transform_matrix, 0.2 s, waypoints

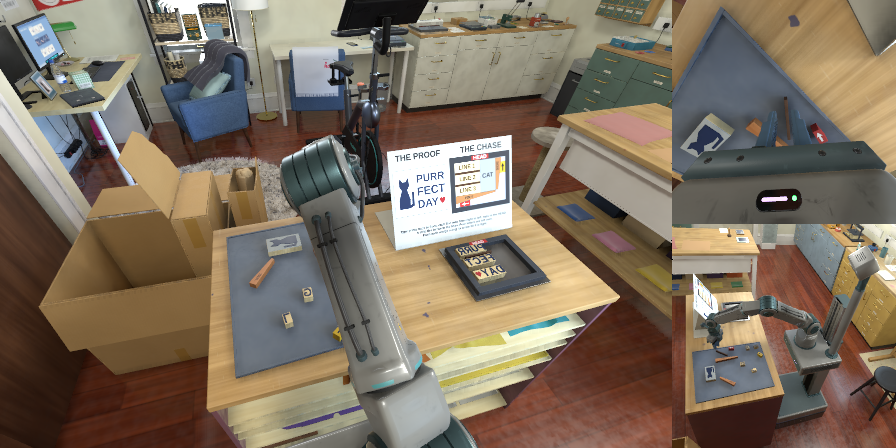R 653 -85 73, -1 0 -100, -64 -77 0, 20. Base. Camera 4 126 720, 72 -21 -67, -29 -96 0
matrix: 0.767 -0.642 -0.011 0.653 -0.642 -0.767 0.005 -0.085 -0.011 0.003 -1.000 0.073; gripper: 0.020
base: 0.000 0.000 0.000

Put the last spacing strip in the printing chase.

matrix: 0.767 -0.641 -0.010 0.655 -0.641 -0.768 0.005 -0.087 -0.011 0.002 -1.000 0.069
